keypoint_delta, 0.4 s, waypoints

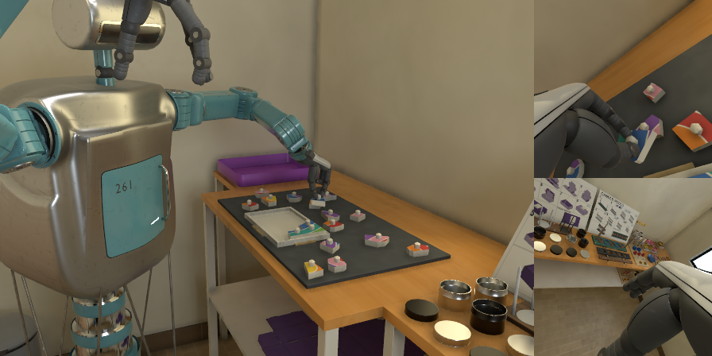R -125 22 558, 0 100 0, 91 0 -41, 96, tips 15 -12 123, 21 106 124, 4 106 125. L 148 400 1300, 0 100 1, -77 1 -64, 2, tips 15 -35 124, 16 -59 125, 7 -45 64. Base. Camera 496, 0 26 97, 100 0 0

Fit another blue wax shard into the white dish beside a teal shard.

R500500500 L445501430499500513499500483t501493497i501506497m500500500
